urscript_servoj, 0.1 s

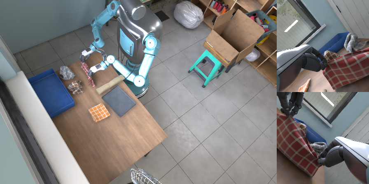R joints 34 32 -58 121 -21 -74 71, 518 -114 80, 48 5 -87, 87 -4 48, 0, tips 12 34 125, 18 48 124, 5 50 125. L joints 51 29 -64 118 -3 -80 68, 545 76 122, 40 -8 -91, -91 4 -40, 0, tips 16 -49 122, 22 -59 125, 4 -44 121. Torso joints 256. Base. Camera 932 908 1505, -39 -31 -87, -78 61 13
servoj([0.5948, 0.5570, -1.0137, 2.1181, -0.3718, -1.2993, 1.2306]) # right
rq_move(255) # right
set_thumb([0.012, 0.034, 0.125]) # right
set_index([0.018, 0.048, 0.124]) # right
set_middle([0.005, 0.050, 0.125]) # right
servoj([0.8978, 0.5091, -1.1116, 2.0646, -0.0564, -1.3877, 1.1951]) # left
rq_move(255) # left
set_thumb([0.016, -0.049, 0.122]) # left
set_index([0.022, -0.059, 0.125]) # left
set_middle([0.004, -0.044, 0.121]) # left
set_torso([0.256])
set_base([0.000, 0.000, 0.0000])

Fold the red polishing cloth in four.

servoj([0.6076, 0.5535, -1.0050, 2.1127, -0.3458, -1.3026, 1.2184]) # right
set_thumb([0.017, 0.060, 0.115]) # right
set_index([0.019, 0.036, 0.119]) # right
set_middle([0.005, 0.043, 0.121]) # right
servoj([0.9065, 0.5007, -1.1000, 2.0341, -0.0354, -1.3668, 1.1893]) # left
set_thumb([0.018, -0.069, 0.112]) # left
set_index([0.020, -0.045, 0.119]) # left
set_middle([0.005, -0.042, 0.121]) # left
